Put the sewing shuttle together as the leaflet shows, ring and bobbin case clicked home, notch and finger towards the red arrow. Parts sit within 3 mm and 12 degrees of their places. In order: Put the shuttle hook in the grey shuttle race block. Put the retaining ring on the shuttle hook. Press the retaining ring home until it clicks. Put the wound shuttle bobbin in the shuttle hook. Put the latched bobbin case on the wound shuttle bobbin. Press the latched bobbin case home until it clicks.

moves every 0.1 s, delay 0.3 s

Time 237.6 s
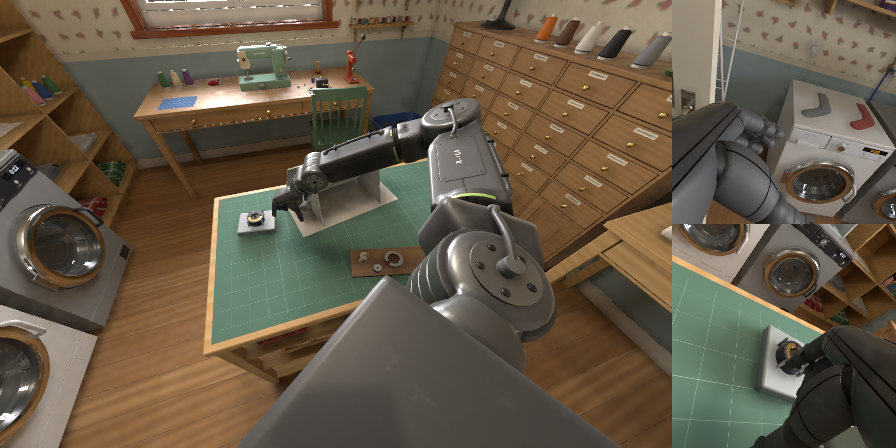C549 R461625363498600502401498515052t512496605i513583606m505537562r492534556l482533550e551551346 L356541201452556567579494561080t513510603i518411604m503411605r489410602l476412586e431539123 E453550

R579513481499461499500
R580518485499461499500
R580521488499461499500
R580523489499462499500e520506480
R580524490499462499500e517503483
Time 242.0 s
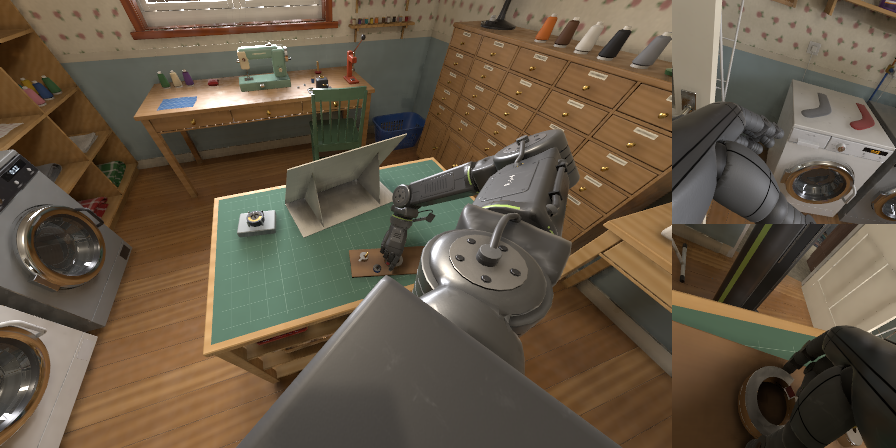C549 R541654345501600500463501407042t513502604i513577605m505537562r492534556l482533550e579556330 L356541201452556567579495561080t513510603i518411604m503411605r489410602l476412586e430539123 E453550

Rt500498500i500495500
Rt500506500i500493500r500500499l500500499
Rt501515499i501485499m500500497r500500498l500500498
Rt501523498i502479498r500500497l501500498
Ri502479497l501500498
Rt501523497i502477496m500500497r500500498l501500498
Rr500500498l500500498
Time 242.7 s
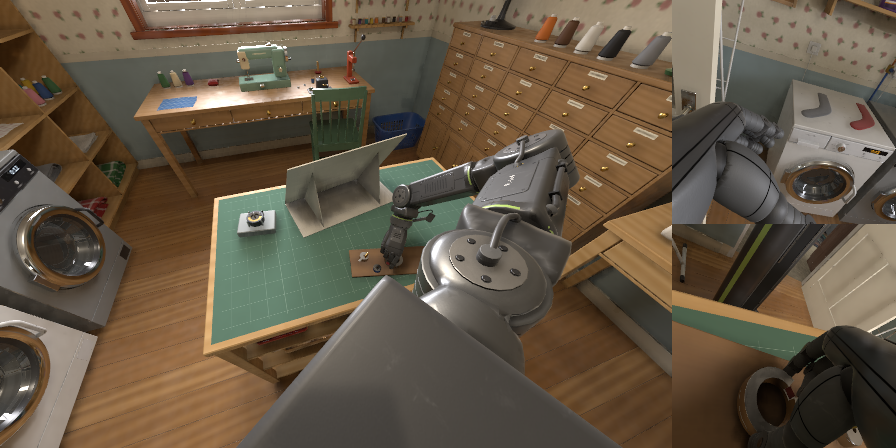C549 R541654345501600500463501407035t513506605i513571605m505537561r492534554l482533549e579556330 L356541201452556567579495561080t513510603i518411604m503411605r489410602l476412586e431539123 E453550

Rm500500497r500500498l500500498
Rm500500497r500500498l500500498
hold
Rm500500498r500500498l500501498
R500498500
R499487500
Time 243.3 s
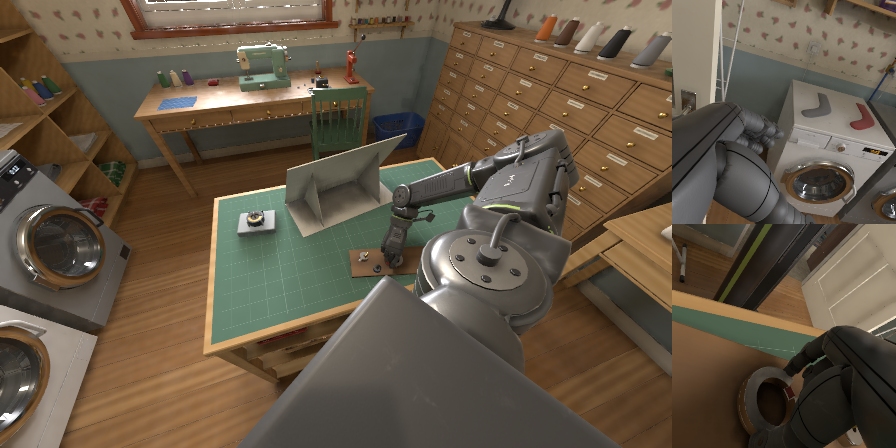C549 R541654345501600500463501407034t512507605i513570605m505537555r492534550l482533545e579556330 L356541201452556567579495561080t513510603i518411604m503411605r489410602l476412586e431539123 E453550

R495474501500502501500m500501499r499501499l500501499
R481464505502510504500
R465461510504519507500
R450469515505527509500
R440479518506532510500m500500499r500501499
R433487520507534510500
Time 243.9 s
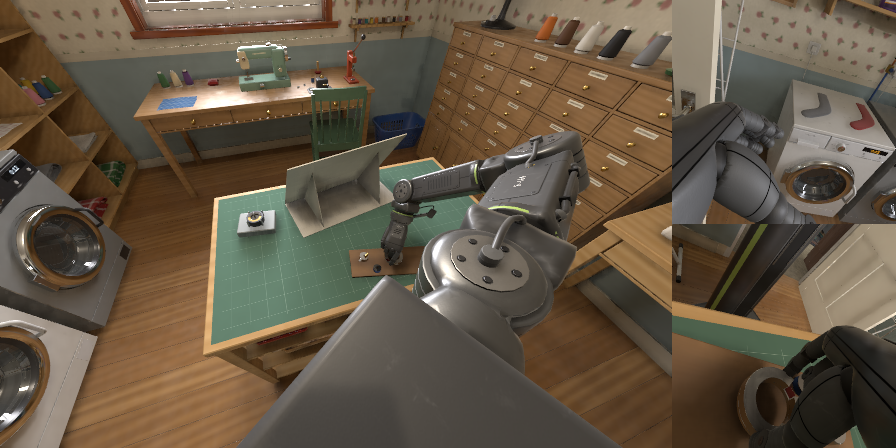C549 R539648345499600501460501408034t512507605i513570605m505538553r492534548l482535543e582555327 L356541201452556567579495561080t513510603i518411604m503411605r489410602l476412586e430539123 E453550

R429491521508535509500
R428493521508536507500
R427494521508536506500
R427494521507536505500
R426494521506536504500
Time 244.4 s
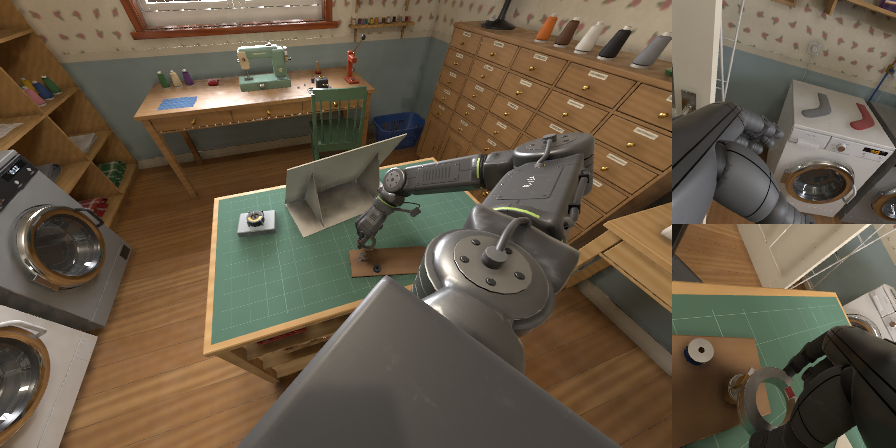C549 R516639353491599512427501432034t512507605i513570605m505538552r491535547l482535543e582554327 L356541201452556567579495561080t513510603i518411604m503411605r489410602l476412586e430539123 E453550

R424493521504536503500
R421492521502536503500
R420491522500537503500
R420491524498537503500
R422492525496537503500
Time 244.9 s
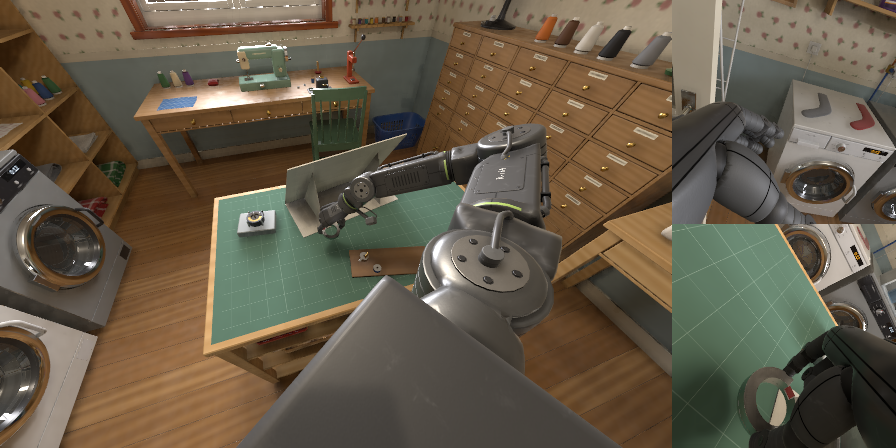C549 R488638362497597524403503475034t512507605i513570605m505538552r491535547l482535543e570556336 L356541201452556567579495561080t513510603i518411604m503411605r489410602l476412586e431539123 E453550

R424492525494537504500
R426493524493537505500
R427494524491536505500e423512506
R429495523491535507500
R432497522491534507500
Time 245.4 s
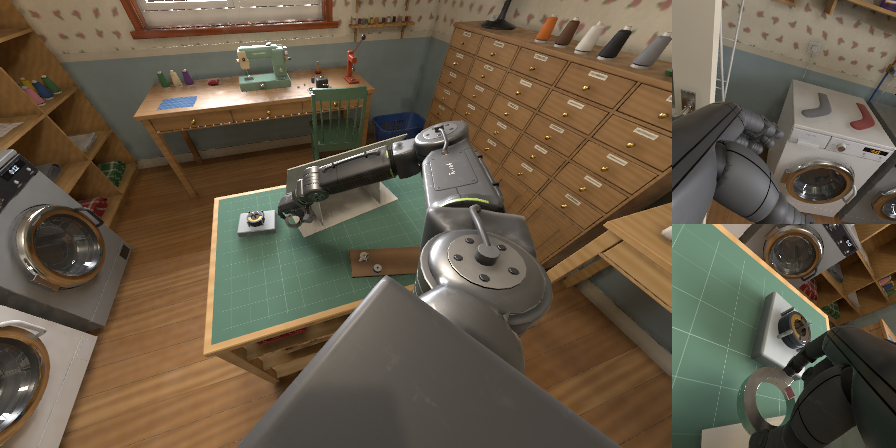C549 R458635372506598518403502525034t512507605i513570605m505538552r491535547l482535543e545560347 L356541201452557567579495561080t513510603i518411604m503411605r489410602l476412586e431539123 E453550

R444502518493529507500
R459507513495522506500
R476508508497514504500
hold
hold
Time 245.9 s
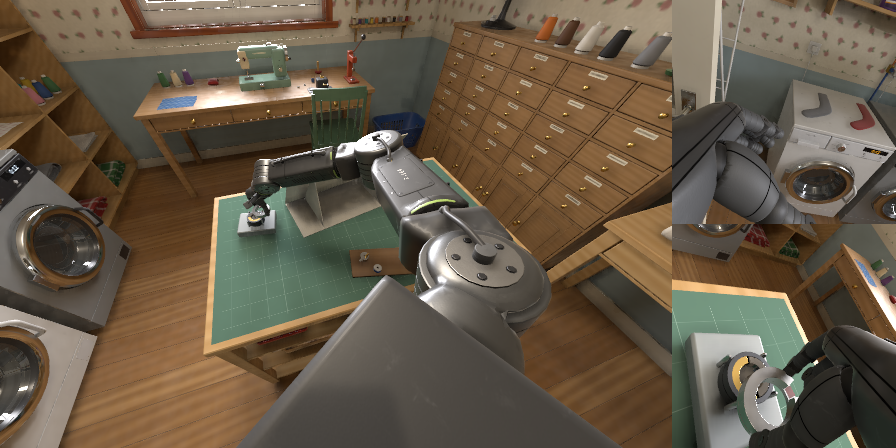C549 R430634380504600502425501566034t512507605i513570605m505538552r491535547l482535543e516565347 L356541201452557567579495561080t513510603i518411604m503411605r489410602l476412586e431539123 E453550

hold
R501499499501500501500
R501499499
hold
hold
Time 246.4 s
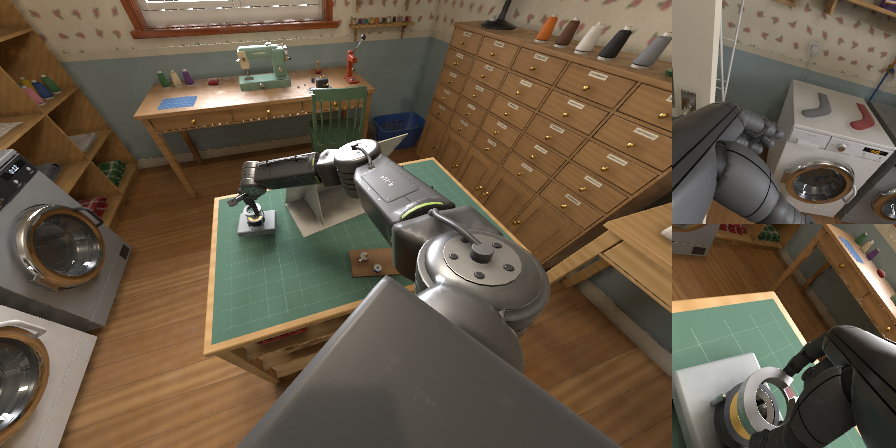C549 R424636382500600499433501575034t512507605i513570605m505538552r491535547l482535543e508568344 L356541201452556567579495561080t513510603i518411604m503411605r489410602l476412586e431539123 E453550

R502505500499501501500
R502511500499501502500
R502513500
R502510499499501501500
R502507499
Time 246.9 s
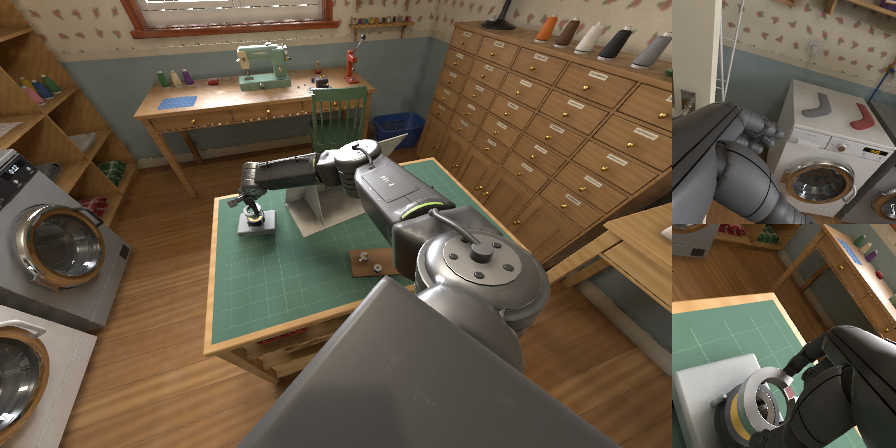C549 R424636382500600499433500575034t512507605i513570605m505538552r491535547l482535543e509569345 L356541201452556567579494561080t513510603i518411604m503411605r489410602l476412586e431539123 E453550

R501505499
R501504500
hold
R501501500
Rt503523497r500501499
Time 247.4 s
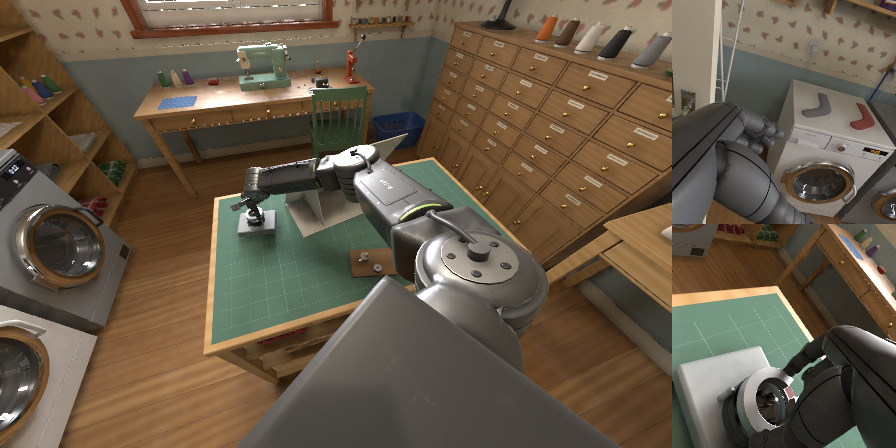C549 R424641382499600498434501575034t512507605i513570605m505538552r491535547l482535543e508571344 L356541201452556567579494561080t513510603i518411604m503411605r489410602l476412586e431539123 E453550

hold
hold
hold
R501500499t500517498i501484498
Rt500506500i500494500
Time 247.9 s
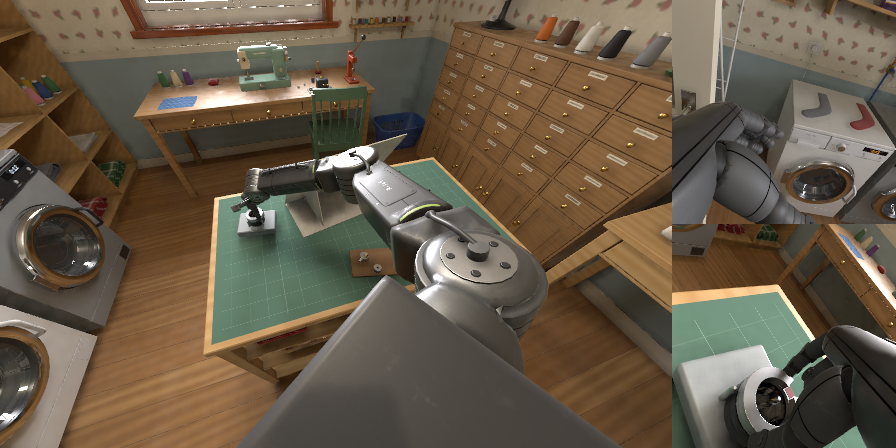C549 R424642382498600498434501575035t513506605i513570605m505538552r492536547l482535543e508571344 L356541201452556567579494561080t513510603i518411604m503411605r489410602l476412586e431539123 E453550

Rt500499500i500501500
Rt500499500i500501500
Rt500498500i500502500
Rt500498500i500502500
Rt500494500i500506500m500500502r500499501l500500501
Rt500491500i501510500m500499505l500499503
Rt500493500m500499507r500498505
Ri500505500m500499506r500499504l500499505
R501499500m500500505
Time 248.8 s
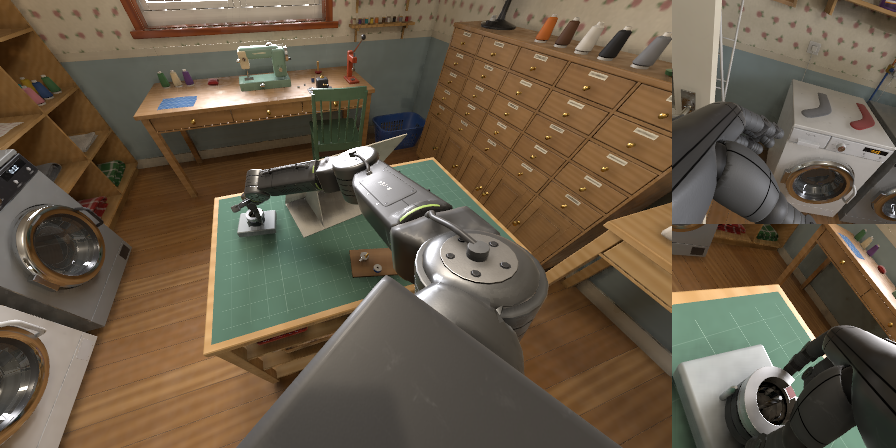C549 R424642382499600498434501575043t513501605i512576605m505538553r492535547l482535543e508572344 L356541201452556567579494561080t513510603i518411604m503411605r489410602l476412586e431539123 E453550

Rr500500502l501499503
Rm500500502r500500502
hold
Rr500500502l500500501
hold
Rr500500502
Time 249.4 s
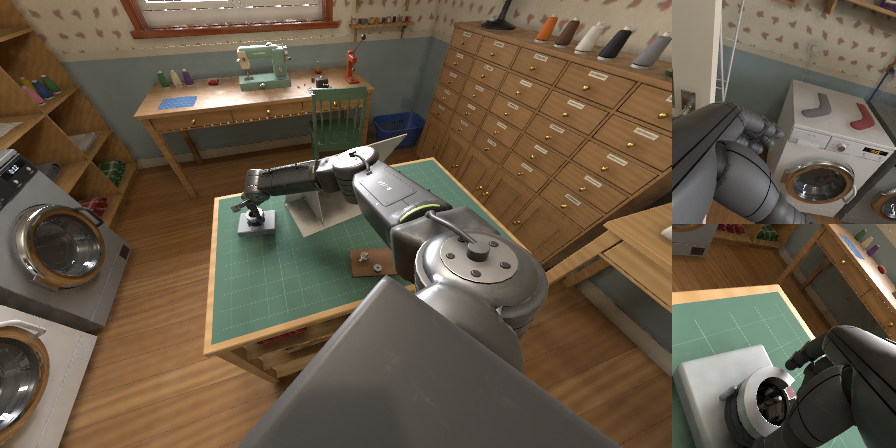C549 R424642382499600498434501575052t513495605i512583605m505536562r492534553l482533549e508572344 L356541201452556567579494561080t513510603i518411604m503411605r489410602l476412586e431539123 E453550

hold
hold
R502499500
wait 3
R501491499t499502500i500497500
R501484499t499508500i500492500
R501484499501500500500t500511500i500489500
R501489498502500499500t500511500i500489500
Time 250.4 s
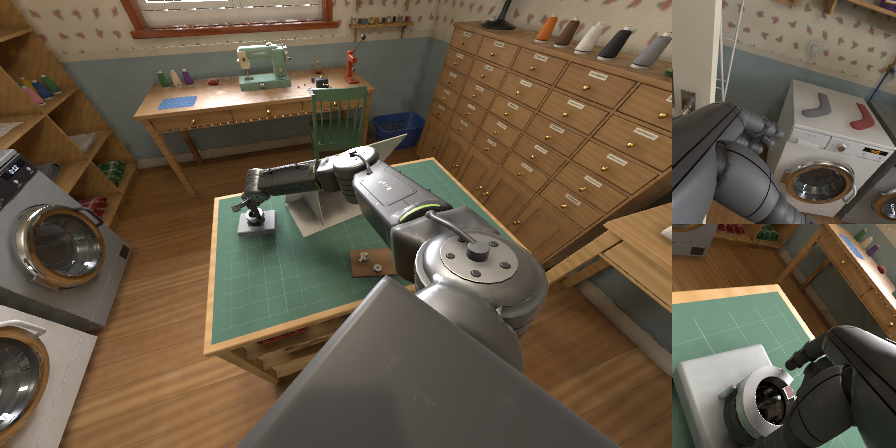C549 R424642382499600498434501575052t513495605i512583605m505536562r492534555l482533550e508571344 L356541201452556567579494561080t513510603i518411604m503411605r489410602l476412586e431539123 E453550

R501496498t500510500i500489500
Rt500499500i500499500
Rt501511499i501490499m500500499r500500499l500500499
Rt500499500i500497500m500500501r500500501l501500500
Rt500502500r500500501
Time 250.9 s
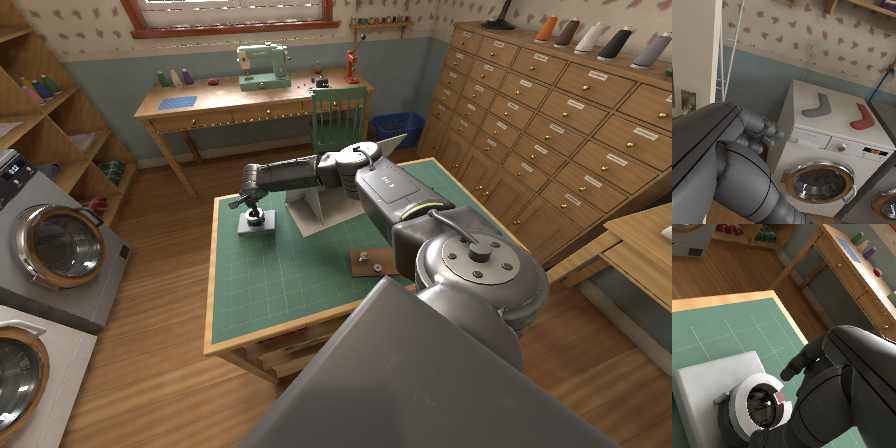C549 R424637382499600500434500575030t512509605i512567606m505536562r492534555l482533550e509569344 L356541201452556567579495561080t513510603i518411604m503411605r489410602l476412586e431539123 E453550

Rt500503500i500496500m500500501r500500501
Rt501520497i502482496m500500498r500500498l500500498
Rt500501500i500501500m500501500r500500499l499500500
R501501500t499498500
R501503500m500500501r500500501l500500501
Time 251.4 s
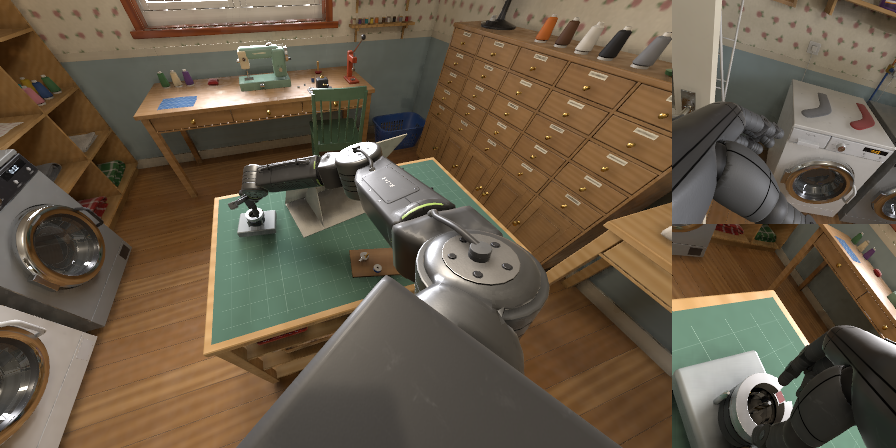C549 R424638382499600500434500575023t513513605i513562605m505536563r492534556l483533550e509570344 L356541201452556567579494561080t513510603i518411604m503411605r489410602l476412586e431539123 E453550

R501506500t500497500e495500499
R501509500
R501510499
R501513499
R501515499500500499500
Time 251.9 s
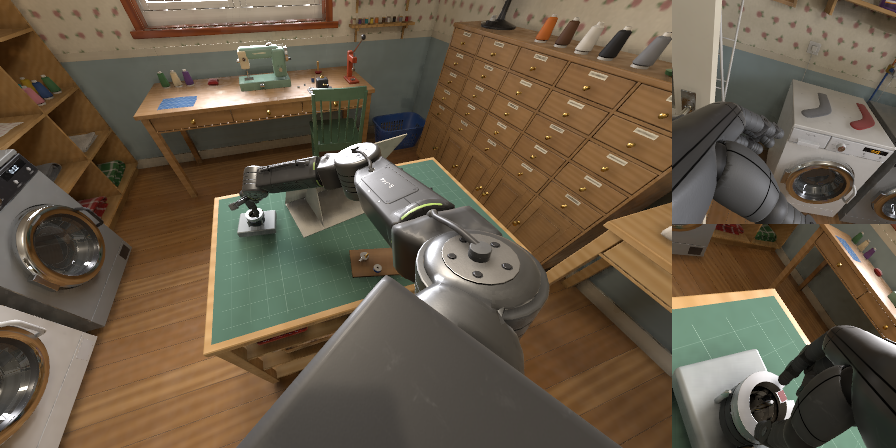C549 R424639382499600500434500575023t512515604i513564605m505537562r492534555l482533550e509570344 L356541201452556567579494561080t513510603i518411604m503411605r489410602l476412586e431539123 E453550

R501516500
R501516500
hold
R502513500t502500501
R502508500
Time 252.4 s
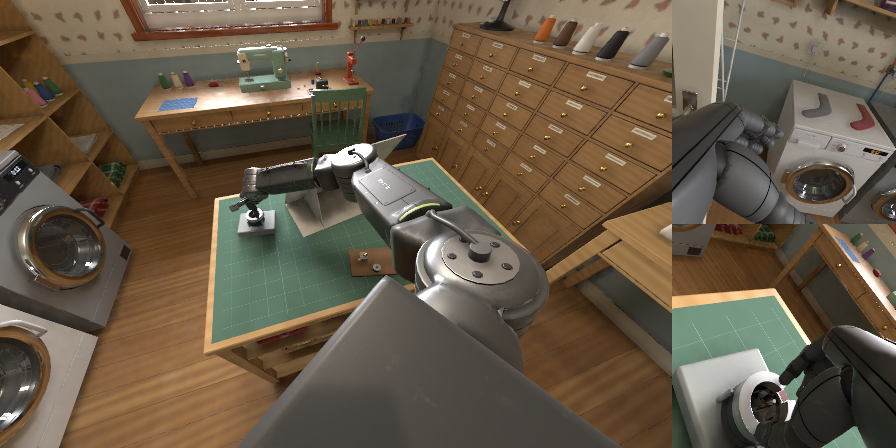C549 R423640383499600500434499575023t512514604i512564605m505536562r492534555l482533550e506570345 L356541201452556568579494561080t513510603i518411604m503411605r489410602l476412586e430540124 E453550

R501502501
R501496501
R501494500
Rt502500500
R501494499t500501500
Rt499500500
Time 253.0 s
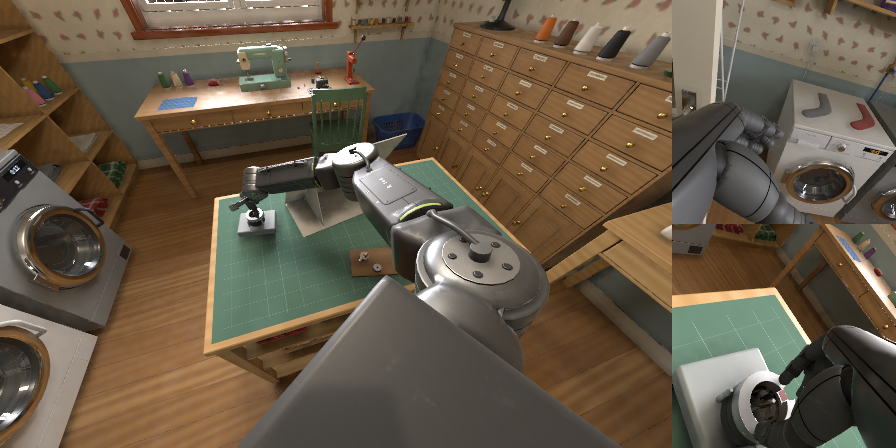C549 R424639382500600500434500575023t512514605i513564605m505536562r492534555l482533550e508570344 L356541201452556567579494561080t513510603i518411604m503411605r489410602l476412586e431539123 E453550

hold
hold
hold
hold
R513491494500495500500t500499500i500501500
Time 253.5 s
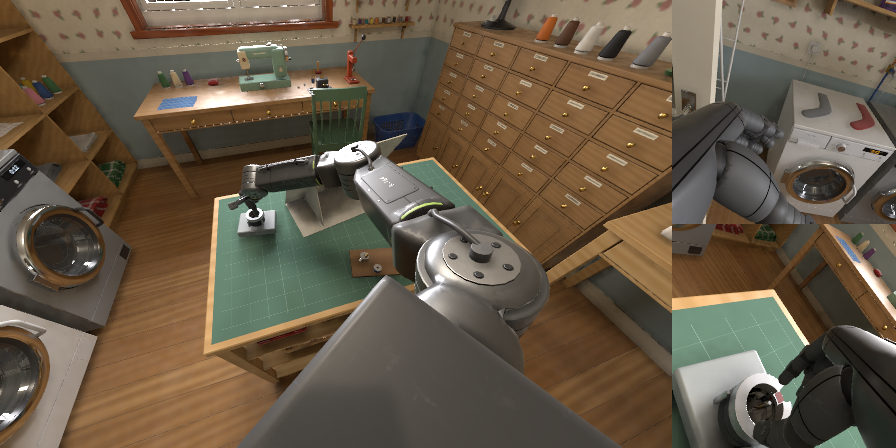C549 R424638382500600500434500575023t513515605i513564605m505536562r492534555l482533550e508569345 L356541201452556567579495561080t513510603i518411604m503411605r489410602l476412586e431539123 E453550

R526483488500488500500
R545484481500479500500
R559490474500470500500e570484509
R569498470499465500500e575483504
R573502468499462500500
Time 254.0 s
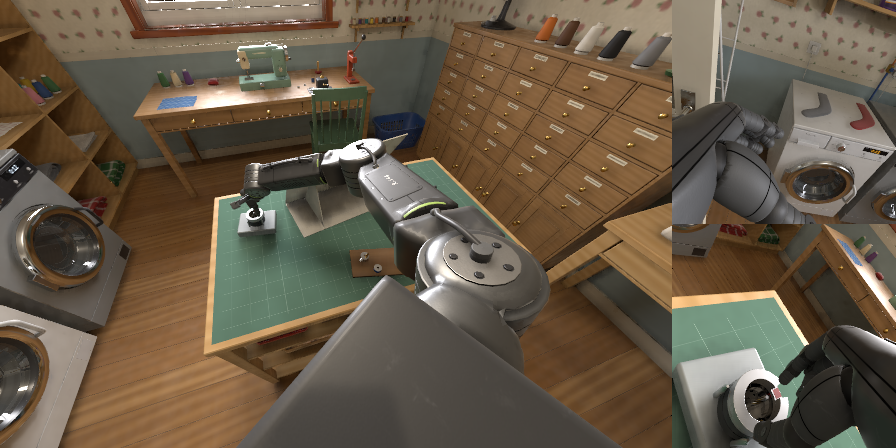C549 R427636381500600500431500572024t513514605i513565605m505536562r492534555l482533550e513568346 L356541201452556567579494561080t513510603i518411604m503411605r489410602l476412586e432539123 E453550

R574504467498461500500
R575505466498461500500
R574505466499461501500
R574505466499461501500
R574504467499461501500
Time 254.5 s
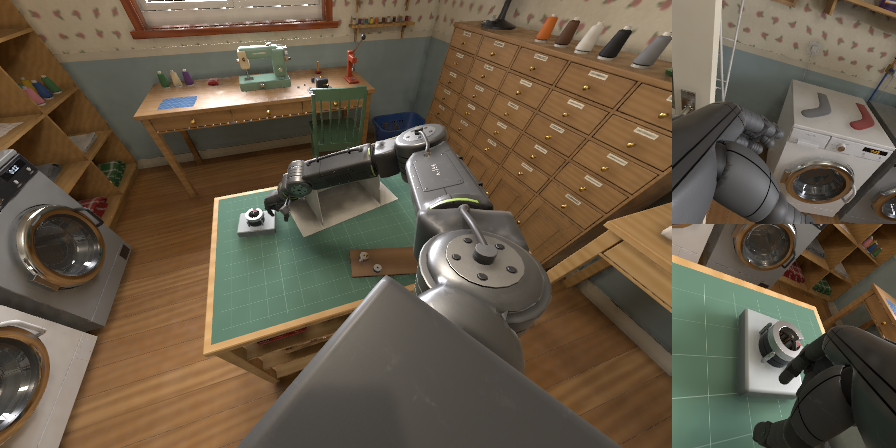C549 R452634370500600501406500535024t513514605i513565605m505536562r492534555l482533550e541561347 L356540201452556567579495561080t513510603i518411604m503411605r489410602l476412586e431539123 E453550

R573504467499461500500
R573504467499461500500
R573504467499461500500
R573504466498460500500
R574505467498461500500
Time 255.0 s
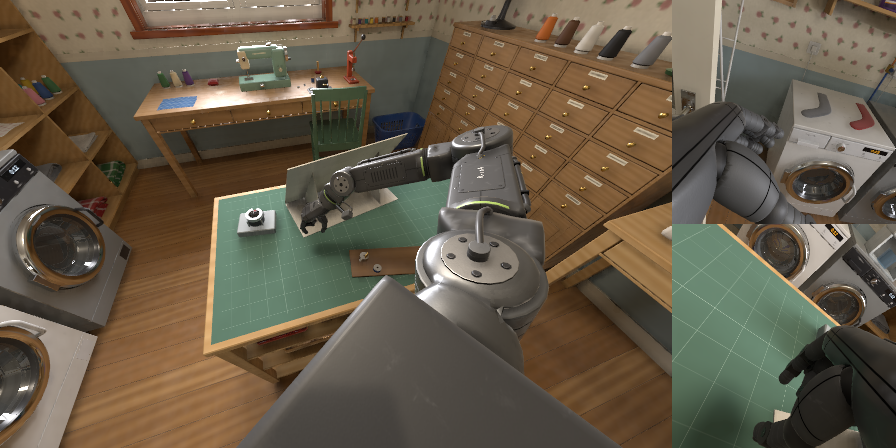C549 R481636358500600501401500483024t513514605i513565605m505536562r492534555l482533550e565558339 L356540201452556567579495561080t513510603i518411604m503411605r489410602l476412586e431539123 E453550

R572506467499461500500
R569507469499463500500
R557511474499469500500
R543513480499476499500
R526512487499485499500
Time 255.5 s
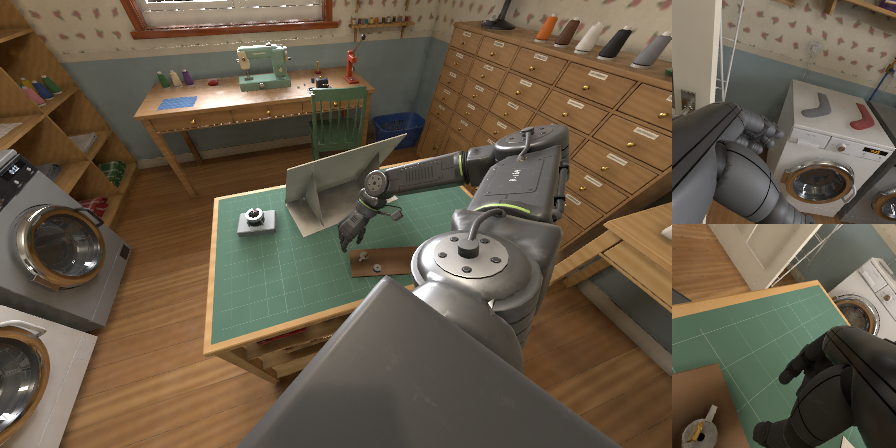C549 R510638345500600501424500435024t513514605i513565605m505536562r492534555l482533550e578554330 L356540201452556567579495561080t513510603i518411604m503411605r489410602l476412586e430539123 E453550

hold
hold
R502501499
hold
hold
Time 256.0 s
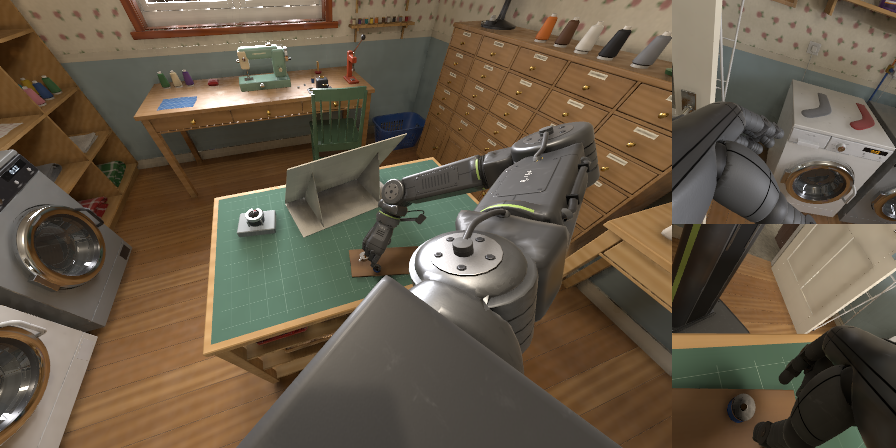C549 R526643338500600500447500415024t513514605i513565605m505536562r492534555l482533550e582551327 L356540201452556567579495561080t513510603i518411604m503411605r489410602l476412586e430539123 E453550

R501507499
R502515499
R503522498
R503524498
R503522498
R502517499
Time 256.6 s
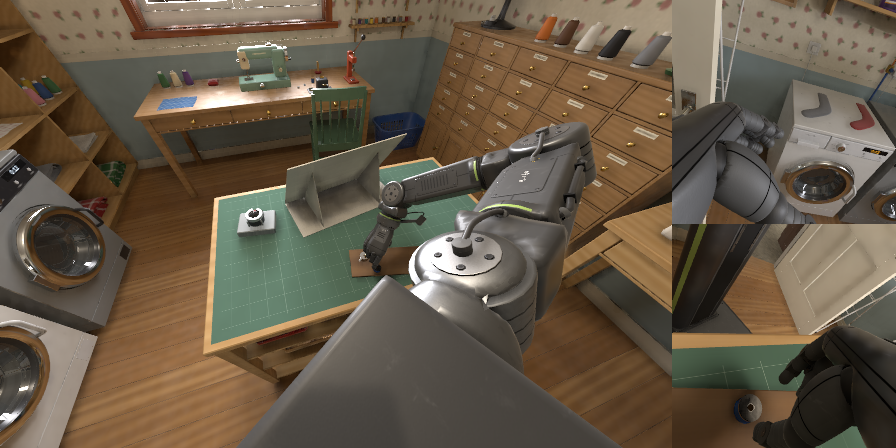C549 R527645338500600500448500415024t513514605i513565605m505536562r492534555l482533550e581552328 L356540201452556567579495561080t513510603i518411604m503411605r489410602l476412586e430539123 E453550

R501511499
R501505499
hold
hold
hold
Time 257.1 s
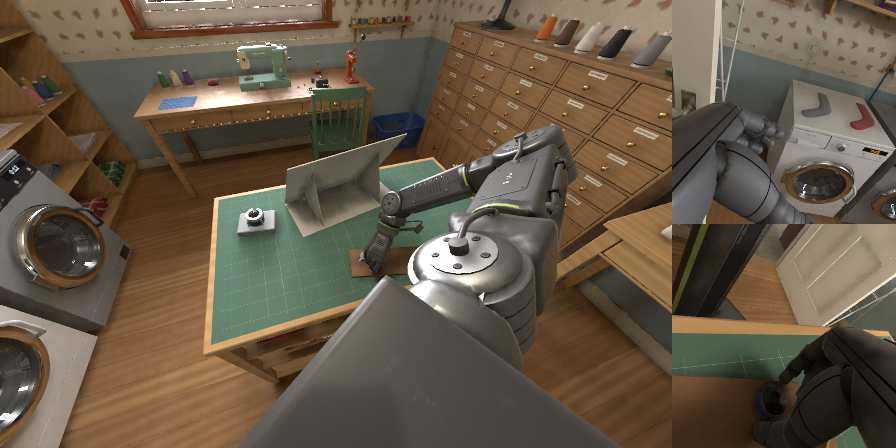C549 R528653337500600500448500415024t513514605i513565605m505536562r492534555l482533550e578555331 L356540201452556567579495561080t513510603i518411604m503411605r489410602l476412586e430539123 E453550

hold
hold
R499500500
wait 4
R499484500
R498470500
R498466501
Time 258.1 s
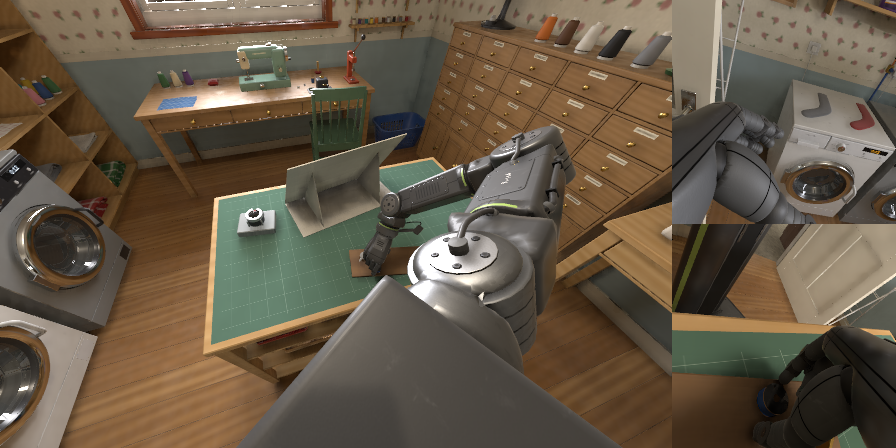C549 R527653337500600500448500415024t513514605i513565605m505536562r492534555l482533550e578555331 L356540201452556567579495561080t513510603i518411604m503411605r489410602l476412586e430539123 E453550

R498473501
R498484501
hold
hold
hold
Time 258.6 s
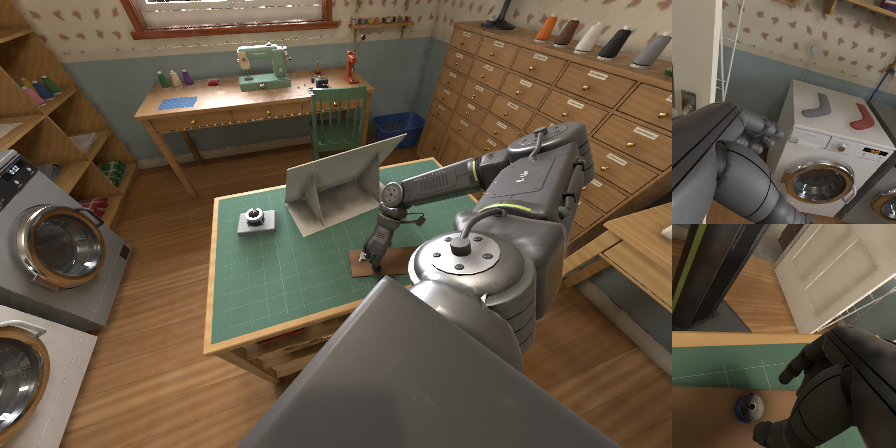C549 R526644338500600500448500415024t513514605i513565605m505536562r492534555l482533550e581552328 L356541201452556567579495561080t513510603i518411604m503411605r489410602l476412586e430539123 E453550

hold
R502507498
R503516498
R503523497
R503524497
R502521498
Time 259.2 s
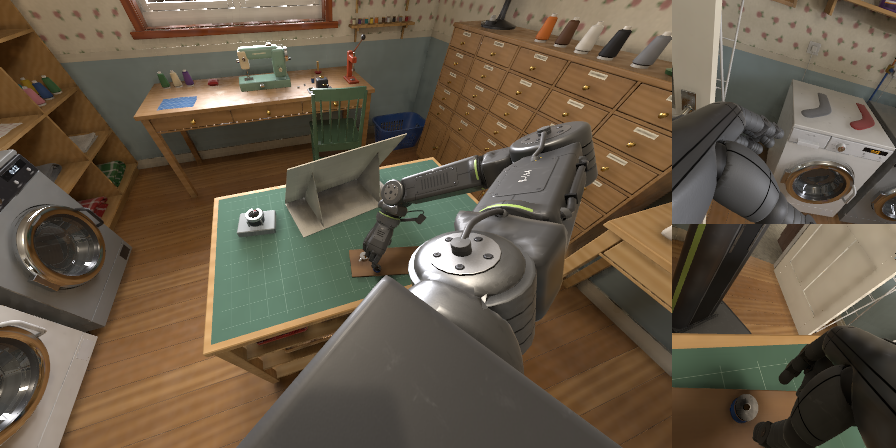C549 R526643338500600500448500415024t513514605i513565605m505536562r492534555l482533550e581552328 L356540201452556567579495561080t513510603i518411604m503411605r489410602l476412586e430539123 E453550

R503517498
R502511499501500500500
hold
hold
hold
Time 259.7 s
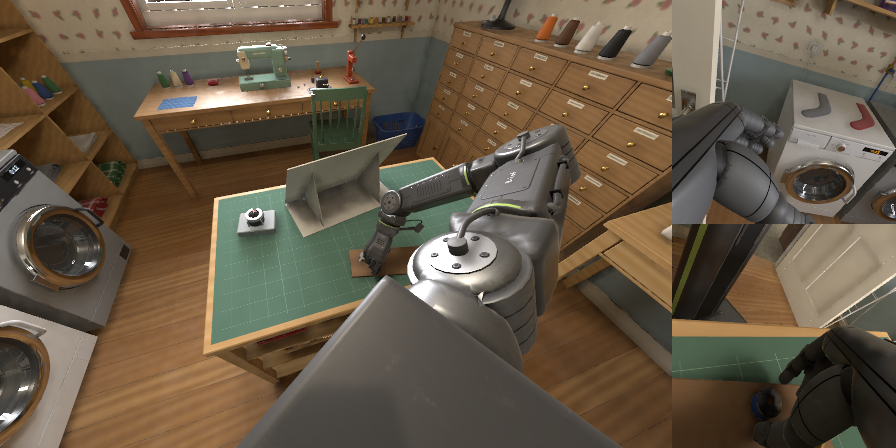C549 R527652337500600499448500415024t513514605i513565605m505536562r492534555l482533550e578555330 L356540201452556567579495561080t513510603i518411604m503411605r489410602l476412586e430539123 E453550

hold
R499484500
R498470501
R497466502
R497473501
R497484501
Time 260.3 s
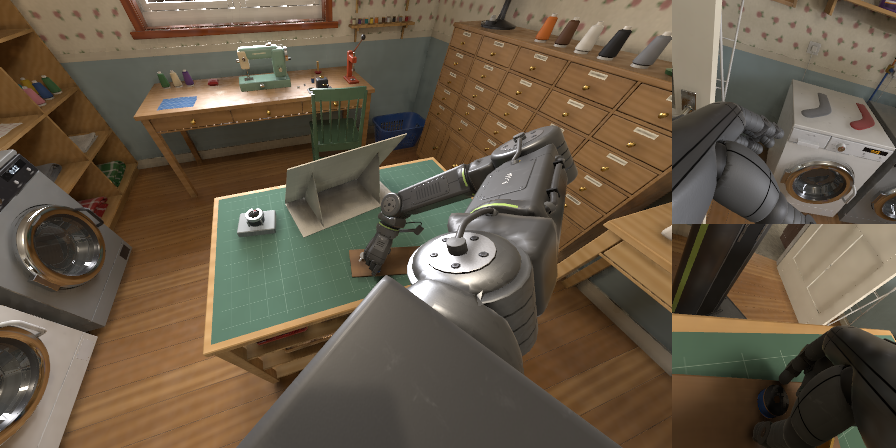C549 R528653337500600500448500415024t513514605i513565605m505536562r492534555l482533550e578555330 L356540201452556567579495561080t513510603i518411604m503411605r489410602l476412586e430539123 E453550

hold
hold
hold
hold
R502508499
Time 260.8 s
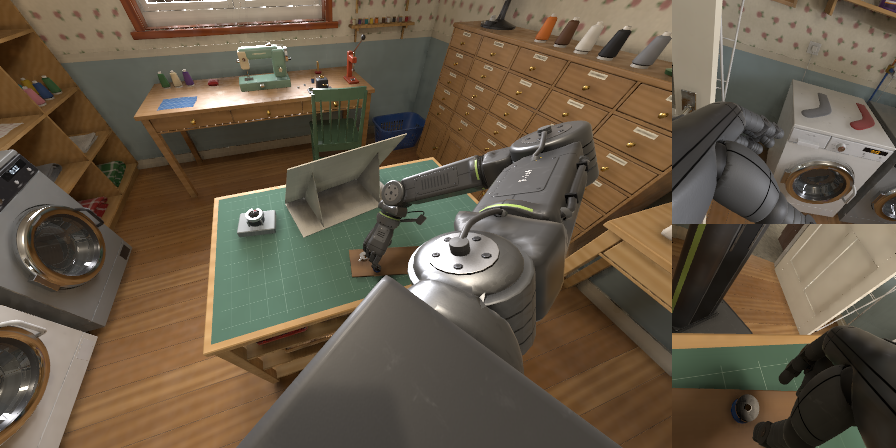C549 R526643338500600501448501415024t513514605i513565605m505536562r492534555l482533550e582551328 L356541201452556567579495561080t513510603i518411604m503411605r489410602l476412586e430539123 E453550

R503516498499500501500
R504523497
R504524498
R503522498
R502517499
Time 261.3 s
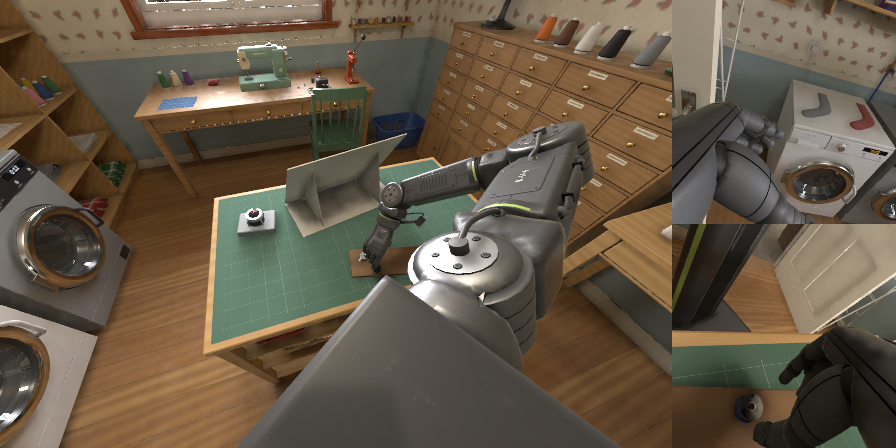C549 R527646338500600500448500415024t513514605i513565605m505536562r492534555l482533550e581552328 L356541201452556567579495561080t513510603i518411604m503411605r489410602l476412586e430539123 E453550

R501511498
hold
hold
hold
hold
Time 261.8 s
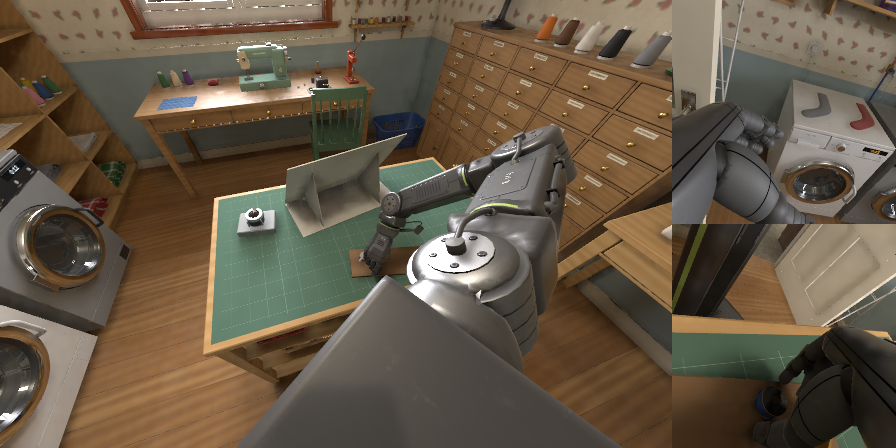C549 R528653337499600499448499415024t513514605i513565605m505536562r492534555l482533550e578555331 L356540201452556567579495561080t513510603i518411604m503411605r489410602l476412586e430539123 E453550

Rt500506500i500495500
hold
Rt500506500i500495500
Rt500505500i500494500
Rt500505500i500494500
Rt500505500i500494500
Rt500505500
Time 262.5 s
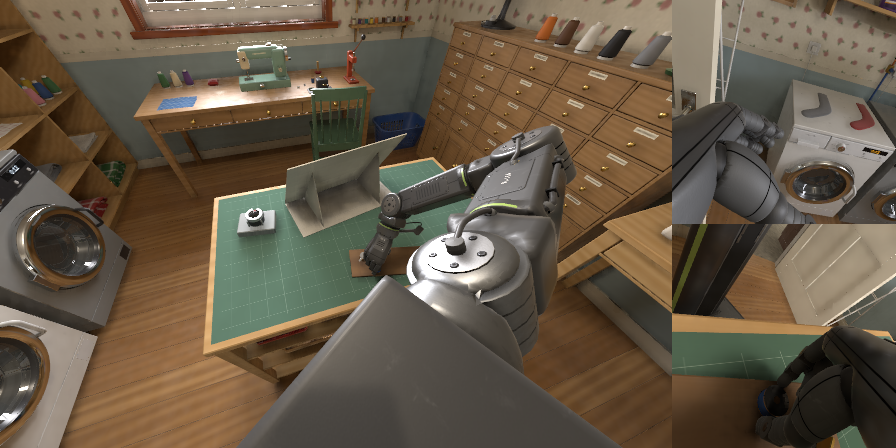C549 R527653337499600499448499415017t513519605i513561606m505536562r492534555l482533550e578555331 L356540201452556567579495561080t513510603i518411604m503411605r489410602l476412586e430539123 E453550

Rt500504499i500495499
Rt500508497i501491497m500500497r500500498l500500498
Rl501500498
Rt501511497i502490497r500500497
Rm500500497l501500498
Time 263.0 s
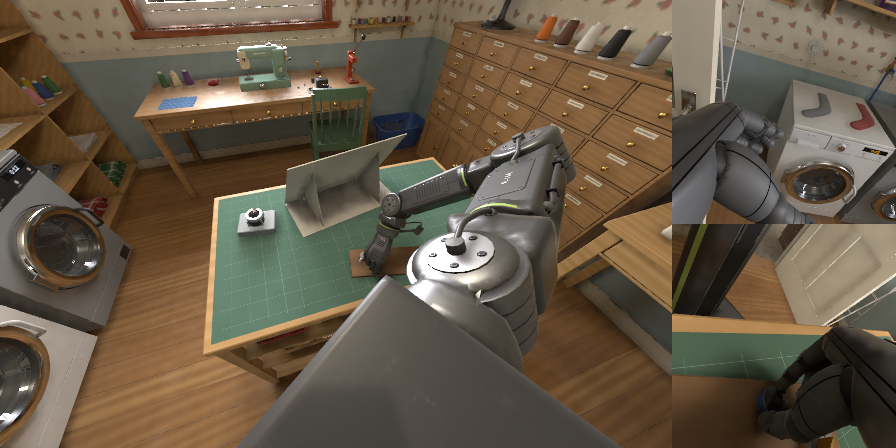C549 R528653337499600499448499415011t513522605i513556606m505536562r492534555l482533550e578555331 L356541201452556567579495561080t513510603i518411604m503411605r489410602l476412586e430539123 E453550

Ri501491498r500500498
Rm500500497r500500498l500500498
hold
Rt500509498i501490498m500500497r500500498l500500498
R500497500
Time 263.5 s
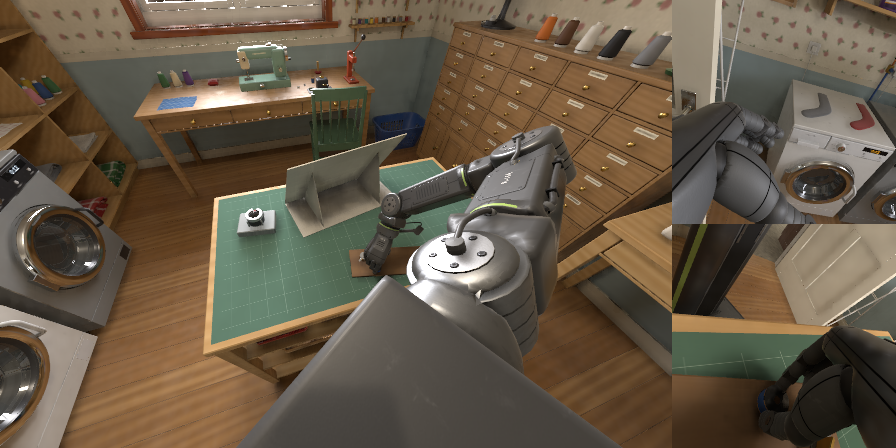C549 R528653337499600499448499415010t513523604i513555605m505537558r492534552l483533547e578555331 L356540201452556567579495561080t513510603i518411604m503411605r489410602l476412586e430539123 E453550

R499487500
R495474500500501500500
R480464499500510500500m500501500r500501499l500501499
R463461499500520500500
R446467499500529500500
